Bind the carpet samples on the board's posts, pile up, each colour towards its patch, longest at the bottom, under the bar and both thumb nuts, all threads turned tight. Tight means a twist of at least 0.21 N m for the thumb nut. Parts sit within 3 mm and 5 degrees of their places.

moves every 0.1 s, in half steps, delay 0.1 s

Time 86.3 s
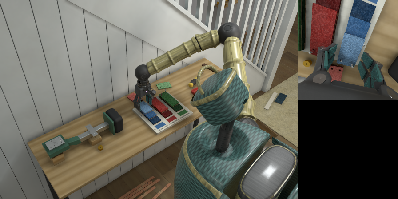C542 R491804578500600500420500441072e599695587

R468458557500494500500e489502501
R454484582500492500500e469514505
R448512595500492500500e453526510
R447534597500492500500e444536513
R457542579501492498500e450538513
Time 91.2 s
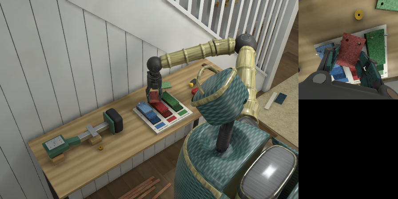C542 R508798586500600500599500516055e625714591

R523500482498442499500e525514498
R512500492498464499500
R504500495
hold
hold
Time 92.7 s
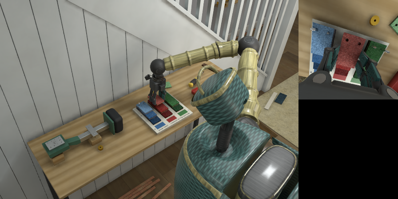C542 R512801585500600500581500559055e629717591

R498528499
R498520499
hold
hold
R501498498500500500517
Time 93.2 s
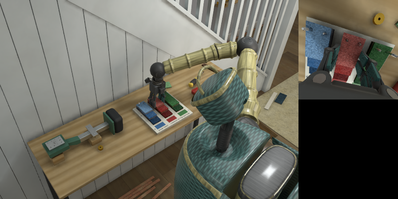C542 R512806585500600501581500559055e628718592

hold
hold
hold
R498496499
R498480499
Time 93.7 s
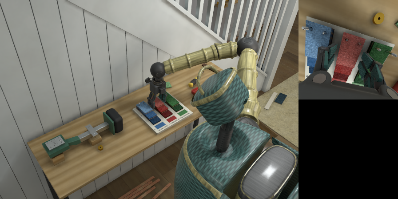C542 R512806585500600500581500559072e628718591

R500462503500504500500e508494496
R503450515500520500500e515492494
R505448531500540500500e516488493
R510466553500562500500e515494494
R513488571500580500500e514498496
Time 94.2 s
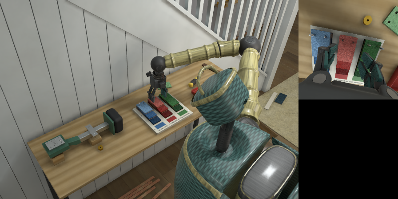C542 R513797588500600500589500546072e631716590

R515500578500588500500e510502498
R515500581500588500500e507502498
R515500581500586500500e503504500
R515500581501586498500
R515500581501588498500
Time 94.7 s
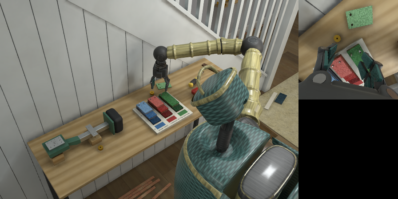C542 R517795609500600499595500469072e633717590

R514504580503588500500e497498500
R514518577503586500500e490510505
R513536571501580498500
R509542552500562500500
R505534531502540501500
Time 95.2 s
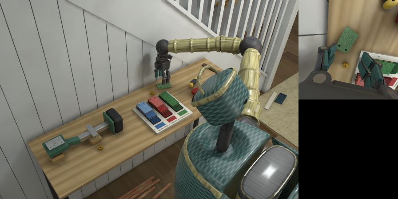C542 R521799631500600499544499410072e631717590

R502516513503520500500
hold
hold
hold
R501510496
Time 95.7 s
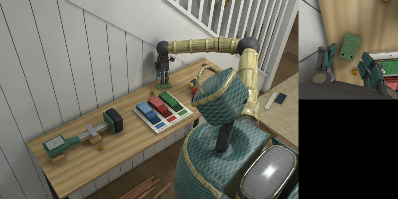C542 R522804635500600500526500403072e630718591

R500522494
R498538496
R498546499e495520506
R500540500
R501526498
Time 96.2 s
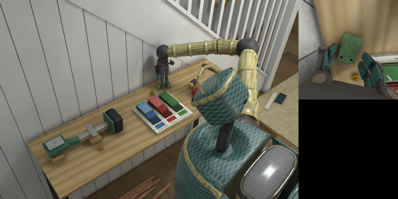C542 R522812635500600500526500403072e629720592

R500512497
hold
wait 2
R500498500500500500460
R498498499500500500460
R498498499500500500460
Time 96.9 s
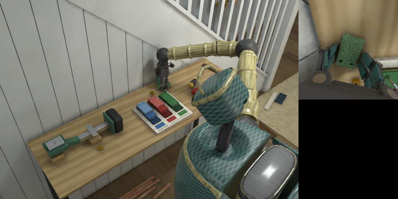C542 R522816635500600500526500403072e628722592

hold
hold
R500498497500500500460
R500498497500500500490
R500498500500500500490
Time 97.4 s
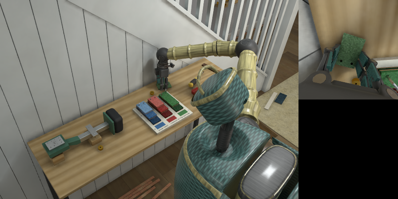C542 R522815635500600500526500403055e628722592

R500490500500500500490
R498474499
R502448488500510500500
R506420471500526500500e529478488
R514410443500546500500e544476482
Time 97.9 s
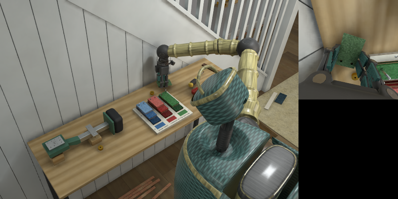C542 R523808633500600500520500402055e630720591

R520418417501566498500e549476479
R524442403500580497500e552482479
R525468396498582499500e548492480
R525490396497580500500e543500484
R524500400497580500500e538502485
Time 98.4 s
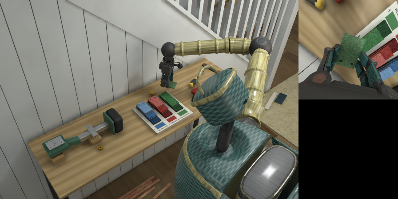C542 R528792610500600501457501410055e643715586

R520508415498572499500e529506490
R513516438498552499500
R508518465498530499500
R503512487498514499500
hold
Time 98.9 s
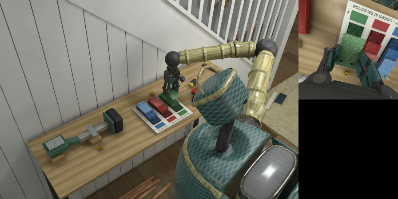C542 R532795594500600500420500440055e650716584

hold
hold
R487500512
R476502529499498502500
R469504537
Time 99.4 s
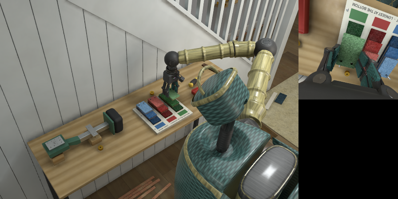C542 R531795595500600500419500441055e648716584

R472506536
R481506526502500501500
R490508512
R496512502
R498516499
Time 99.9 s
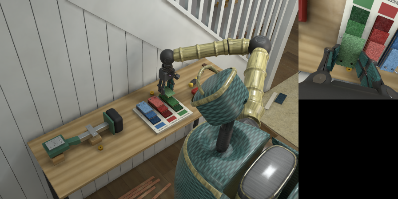C542 R525798602500600500420499440055e642713586

R500522497e502514504
R501528498
R500532500
R498530499
R500518497
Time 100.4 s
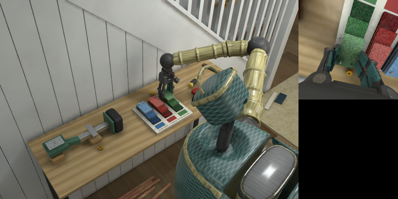C542 R525805603500600500420499440055e641715587

hold
hold
hold
R498500499500500500510
R498500499500500500509
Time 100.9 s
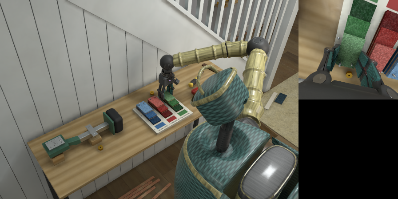C542 R525806602499600500420499440055e640716587

hold
hold
R500494500
R509476505
R522456514
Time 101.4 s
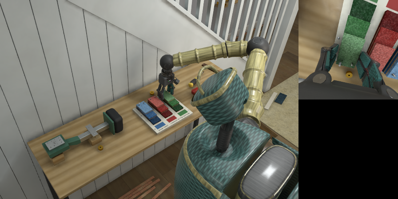C542 R526806603500600500420499440064e640716587

R549448531500498500500
R577450549500496500500e579532475
R598470564500496500500e590552471
R607490572501496498500e585558470
R610500572501496498500e580560468
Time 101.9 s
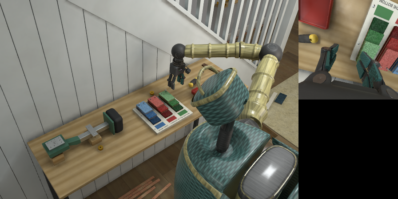C542 R544795615499600500421499438064e657722582

R608500570501496498500e572562467
R610498572501496498500e564564468
R611498573501496498500
R611500573501496496500
R610500572501496496500
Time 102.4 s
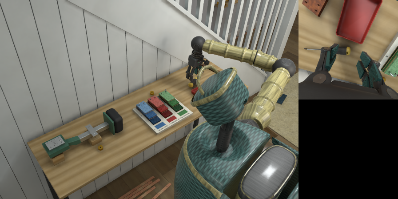C542 R574795634498600499424498435064e676739573

R608500573501496498500
R610498572501496498500
R608496570503496497500
R607500569503496497500
R604514566503496497500
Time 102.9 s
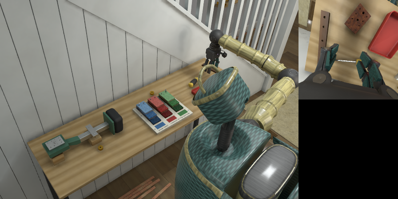C542 R604796654499600499426499432064e685751566

R596528563503496497500
R572534545503496497500
R542530525
R515514507
R498498496
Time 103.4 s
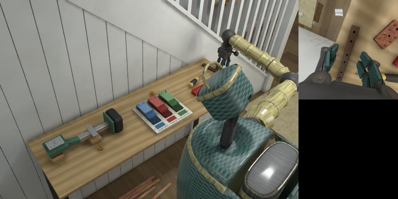C542 R625805667499600499428499430064e687755564

hold
hold
R489502488500500500484
R492516488
R493536489
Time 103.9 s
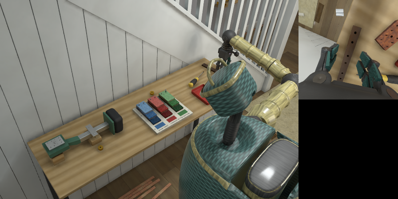C542 R625805667499600500428500430057e688757563

R492548494
R495544496
R497530497
R498516496
hold
